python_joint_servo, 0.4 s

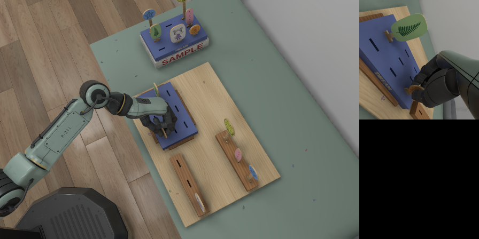R joints -23 9 88 -43 -71 17, 622 63 869, 3 -55 -83, 100 0 4, 0, tips 20 46 149, 31 65 150, 8 66 149, -13 51 71. Torso joints 741. Camera 543 -293 1846, 14 35 -93, 88 -47 -4
arm.servo_j([-0.398, 0.162, 1.535, -0.755, -1.239, 0.293])
arm.gripper.move(0.000)
arm.move_thumb(0.020, 0.046, 0.149)
arm.move_index(0.031, 0.065, 0.150)
arm.move_middle(0.008, 0.066, 0.149)
arm.move_ring(-0.013, 0.051, 0.071)
torso.move(0.741)

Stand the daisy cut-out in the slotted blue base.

arm.gripper.move(0.002)
arm.move_thumb(0.019, 0.046, 0.149)
arm.move_index(0.031, 0.066, 0.150)
arm.move_middle(0.008, 0.067, 0.149)
